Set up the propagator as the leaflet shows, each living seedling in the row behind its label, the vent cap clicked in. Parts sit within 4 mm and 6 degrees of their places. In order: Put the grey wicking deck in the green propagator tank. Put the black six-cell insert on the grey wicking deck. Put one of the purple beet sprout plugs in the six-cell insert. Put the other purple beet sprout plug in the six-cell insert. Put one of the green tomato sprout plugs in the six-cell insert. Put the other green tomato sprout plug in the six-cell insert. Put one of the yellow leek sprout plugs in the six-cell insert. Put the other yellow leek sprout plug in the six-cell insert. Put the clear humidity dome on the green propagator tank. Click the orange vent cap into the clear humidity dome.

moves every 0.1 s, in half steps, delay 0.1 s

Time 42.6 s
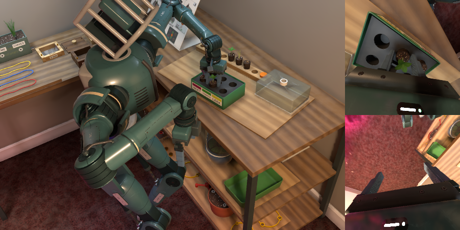C542 R494727459499600500531500595110e439684411 L528778609500600501410499544044e483706667

L505424511500496500500e483498506
L516420537500492500500e472500507
L532436571500486500500
L544462599500482500500
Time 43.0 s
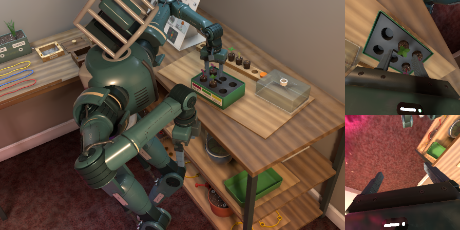C542 R494727459499600500531500595110e439684411 L529764612500600500409500541053e479706668

L548486608500480500500
L552500610500480500500
L552508610500480500500
L551516613500480500500
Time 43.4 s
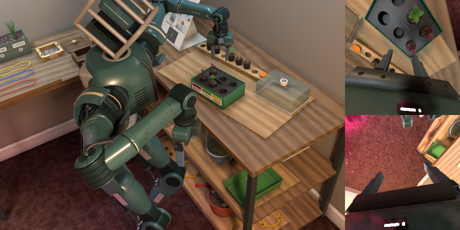C542 R494727459499600500531500595110e439684411 L539759634500600500404500528053e473704669

L550522611502480499500e511506499
L551524609502480499500e523512497
L551524604502480499500
L543522588502484499500
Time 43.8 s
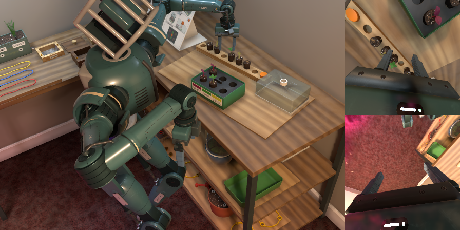C542 R494727459499600500531500595110e439684411 L549763658499600499401499514053e475705669

L530520563502490499500
L519512537502494499500
L508506516
hold
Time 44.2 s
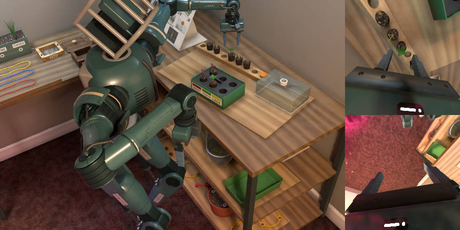C542 R494727459499600500531500595110e439684411 L555767672499600499400499505053e481706667

hold
L500516500
L501536497
L503554496
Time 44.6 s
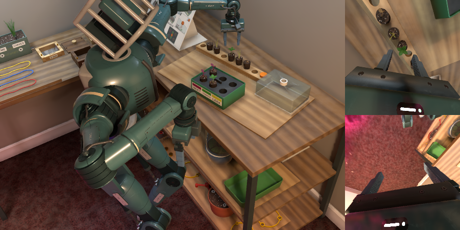C542 R494727459499600500531500595110e439684411 L555768673500600500400500505053e481706667

L504562498501500497497
L500558500501500497496
L500544500
L500530500500500500497
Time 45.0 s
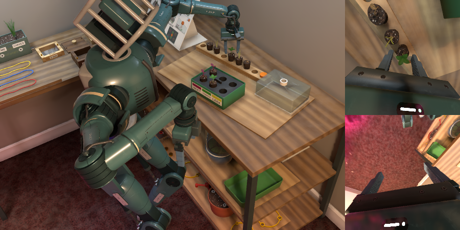C542 R494727459499600500531500595110e439684411 L556780672500600500400500505049e483707667

L499522498
L500510500500500500497
L500502500
hold
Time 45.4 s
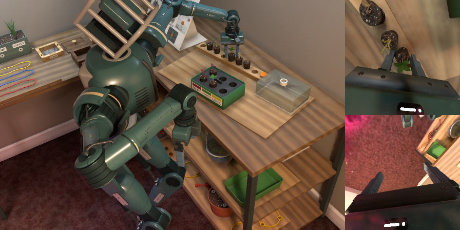C542 R494727459499600500531500595110e439684411 L556785672500600500400500505043e484707666

L500500500500500500497
hold
L500500500500500500497
hold
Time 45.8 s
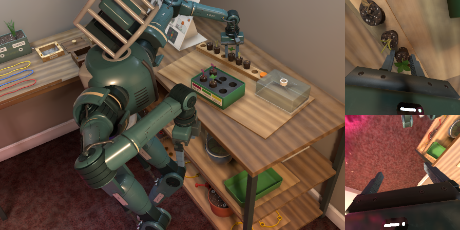C542 R494727459499600500531500595110e439684411 L556785672500600501400500505040e484707666

L500500500500500500497
hold
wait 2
L500484500500500500497
L500464500500500500496
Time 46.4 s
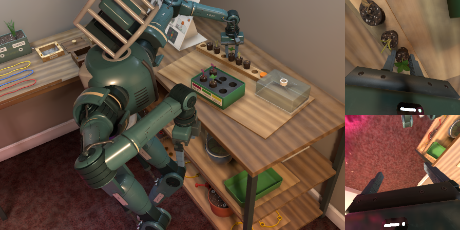C542 R494727459499600500531500595110e439684411 L556785672500600500400500505035e484707666

L500438500500504500508
L498420496500510500500
L494412479500514500500
L486420455500516500500
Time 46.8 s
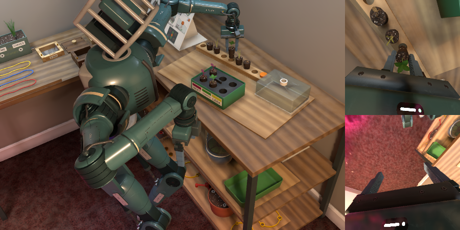C542 R494727459499600500531500595110e439684411 L556773672501600500400501508034e481706667

L477442429501518502500e480498506
L471468412501518502500e482502505
L468488402499518503500e488504504
L467500400498518501500
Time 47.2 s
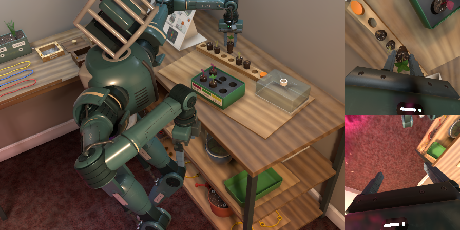C542 R494727459499600500531500595110e439684411 L552760658501600501402500521034e477705668

L467508400498518501500
L467514400498518501500
L470516401499518503500
L471518407499516503500
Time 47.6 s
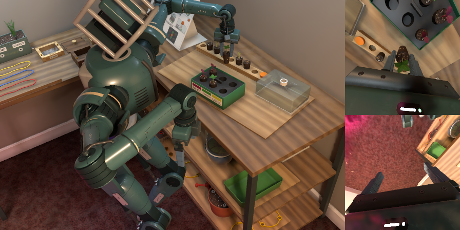C542 R494727459499600500531500595110e439684411 L545761637500600501406500533034e477705668

L476516427498514501500
L483514448498510501500
L491508473
L498502492500502500500
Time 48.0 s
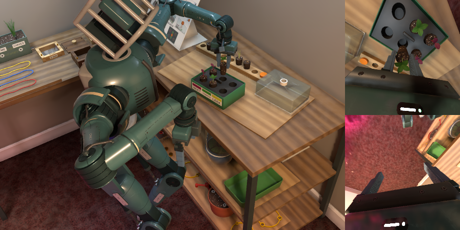C542 R494727459499600500531500595110e439684411 L540765621499600500410499543034e481706667

L500500500
hold
L500504500
L500520500
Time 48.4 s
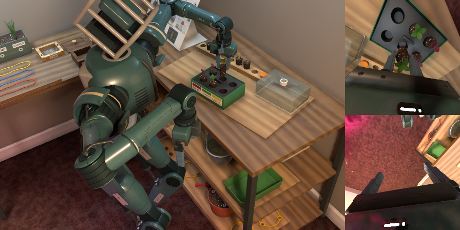C542 R494727459499600500531500595110e439684411 L540765620499600500410499544034e482706667

L502540499
L502552499
L500556500499500498500
L500544500
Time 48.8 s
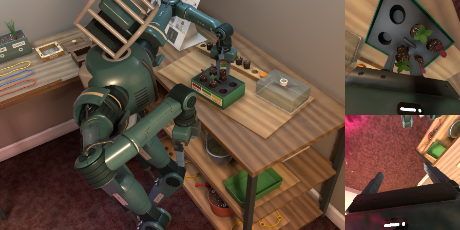C542 R494727459499600500531500595110e439684411 L540774620499600501410499544034e483706667

L500530500
hold
L500504500
hold
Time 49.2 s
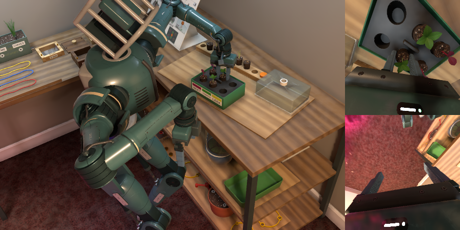C542 R494727459499600500531500595110e439684411 L540779620500600500410500544034e484707666

hold
L500500500500500500510
hold
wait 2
L500490500
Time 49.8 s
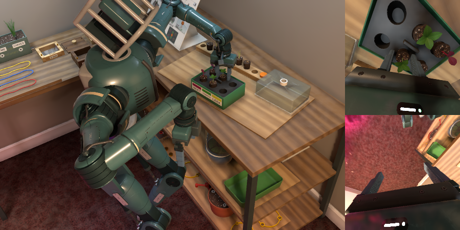C542 R494727459499600500531500595110e439684411 L540779620500600500410500544044e484707666

L500472500
L498446505500500500509
L500420513500498500500
L500418540500492500500
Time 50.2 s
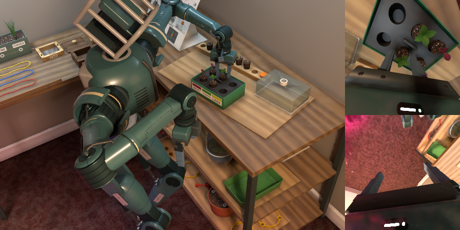C542 R494727459499600500531500595110e439684411 L540773621500600500410500544046e482706667

L501438580501486502500e451498514
L498464611501482502500
L499486622500480500500
L498500624500480500500
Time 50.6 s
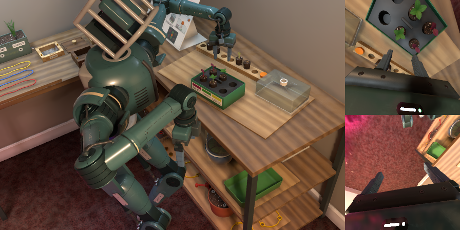C542 R494727459499600500531500595110e439684411 L540760635500600500407500536053e473705669

L500508623500480500500
L500514623502482499500
L500520623502482499500e485500501
L499522622502480499500e498506501
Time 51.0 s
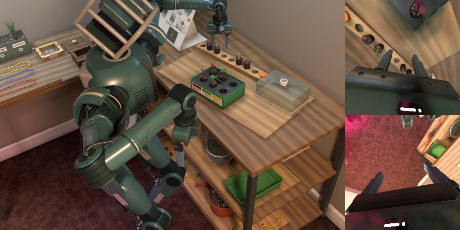C542 R494727459499600500531500595110e439684411 L539761661500600500402500522053e465703670

L501524616500482500500e509506500
L501522598500484500500e518504500
L501518572503488501500e515504499
L501510542
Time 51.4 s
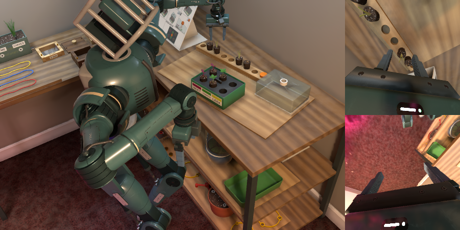C542 R494727459499600500531500595110e439684411 L538766686500600499400500509053e466704670

L502504517502498499500
hold
hold
hold
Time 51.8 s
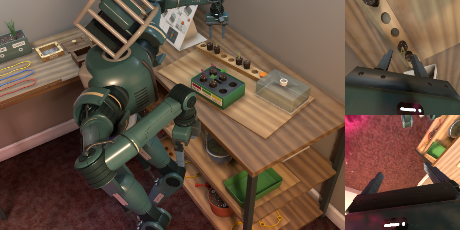C542 R494727459499600500531500595110e439684411 L538767691500600500400500506053e467704670

L500516500
L500534500
L499554498
L499562498500498500497
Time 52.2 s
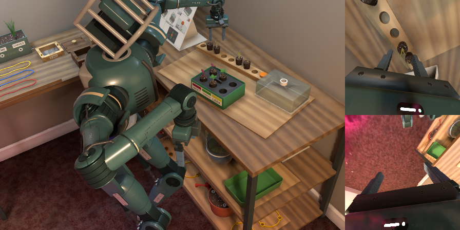C542 R494727459499600500531500595110e439684411 L538772691500600501400500506053e467704670

L500556500
L500544500500500500497
L500530500
L500520500500500500497
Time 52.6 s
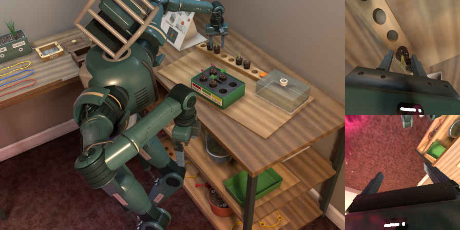C542 R494727459499600500531500595110e439684411 L538783691500600501400500505047e470705669

L500510500
L500504500500500500497
hold
L500500500500500500497
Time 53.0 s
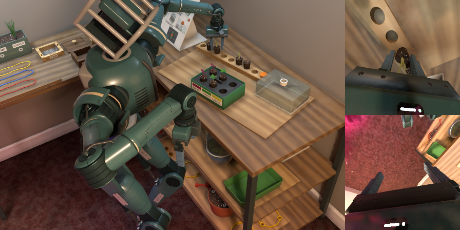C542 R494727459499600500531500595110e439684411 L538784691500600501400500505041e471705669

hold
L500500500500500500497
hold
L500500500500500500497
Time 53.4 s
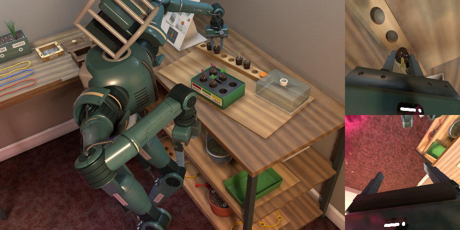C542 R494727459499600500531500595110e439684411 L538785691500600501400500505035e471705669

hold
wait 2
L500482500
L501462497
L499436489e477500503
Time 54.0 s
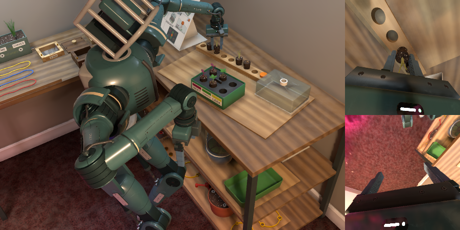C542 R494727459499600500531500595110e439684411 L538782691500600501400500505034e471705669

L499418476
L499420449
L498434420
L497448403
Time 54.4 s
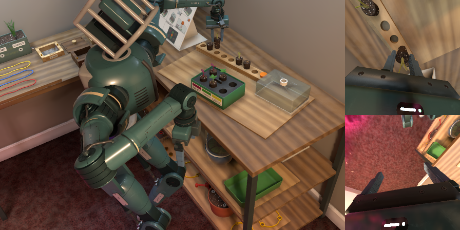C542 R494727459499600500531500595110e439684411 L538767683500600501400500505034e466704670

L496458396
L497468394e498506501
L498474391
L499480388
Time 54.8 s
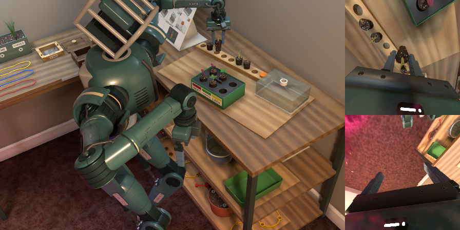C542 R494727459499600500531500595110e439684411 L538758661500600501400500505034e463703670

L497484389
L497486389
L497490389
L497494389
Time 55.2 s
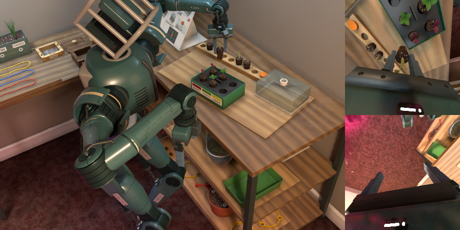C542 R494727459499600500531500595110e439684411 L538755638500600501400500505034e469704669

L497498389
L499502388
L499508388
L497522394
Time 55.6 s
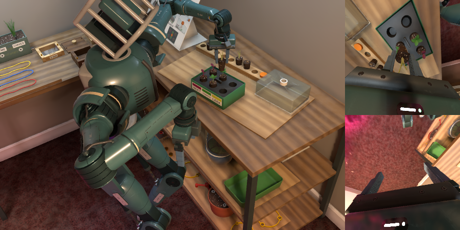C542 R494727459499600500531500595110e439684411 L538755614500600501400500505034e483706667

L497536405
L499544440
L501544475
L501530497
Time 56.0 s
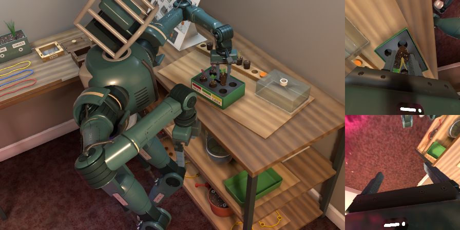C542 R494727459499600500531500595110e439684411 L538762598500600501400500505034e498710661

hold
hold
hold
hold
L500520500
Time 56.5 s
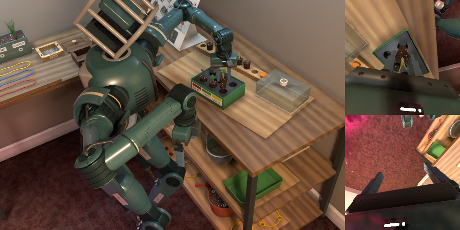C542 R494727459499600500531500595110e439684411 L538765598500600500400500505034e498710661

L499542498
L499556498
L500558500
L500546500
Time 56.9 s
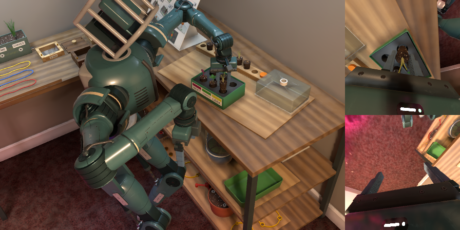C542 R494727459499600500531500595110e439684411 L538772597500600500400500505034e498711660

L500530500
L500512500
hold
hold
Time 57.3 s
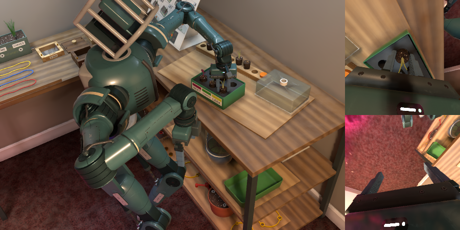C542 R494727459499600500531500595110e439684411 L538779598500600500400500505034e499713660

L500500500
L500500500500500500510
hold
hold
hold
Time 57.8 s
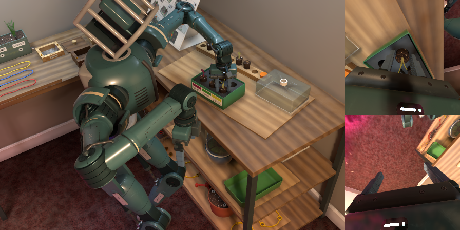C542 R494727459499600500531500595110e439684411 L538779598500600500400500505044e499713660

L500498500
L500482500
L500458500
L502428504
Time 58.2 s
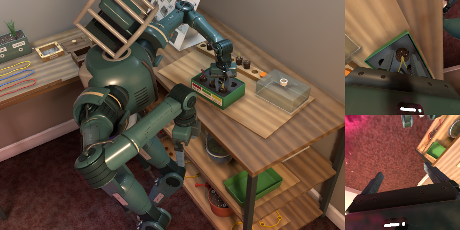C542 R494727459499600500531500595110e439684411 L538777598500600500400500505044e498713660

L506408512501500502509
L520416548
L535442586
L544472608
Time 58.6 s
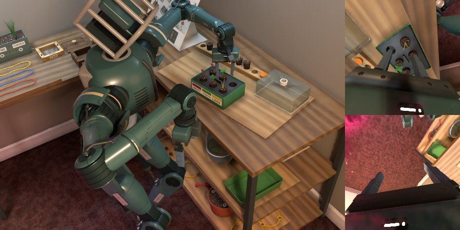C542 R494727459499600500531500595110e439684411 L541760604499600501400499505053e496709662

L547492615
L550508616
L551516618
L548524617499500498500e488502506
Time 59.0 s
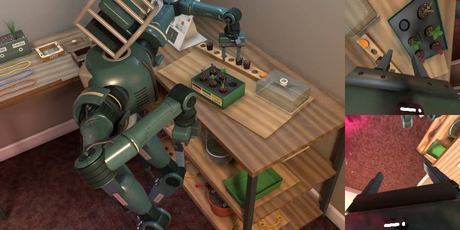C542 R494727459499600500531500595110e439684411 L550758628499600500400499505053e487706666

L547526615
L548528612
L545530605
L535526581
